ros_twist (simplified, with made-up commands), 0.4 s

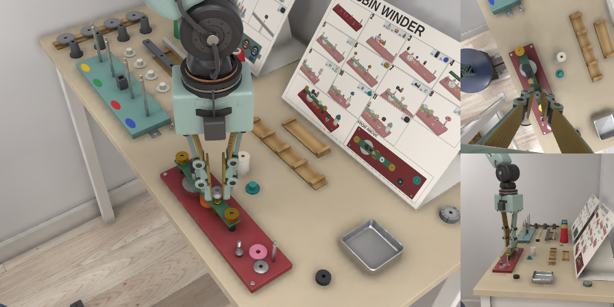R 671 -326 910, 0 0 -100, 87 -50 0, 19. Camera 358 -846 1602, 39 59 -71, 83 -56 -1

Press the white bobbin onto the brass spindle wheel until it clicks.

twist: {linear: {x: -0.002, y: -0.001, z: -0.009}, angular: {x: 0.00, y: 0.00, z: 0.00}}
gripper: {position: 0.011}
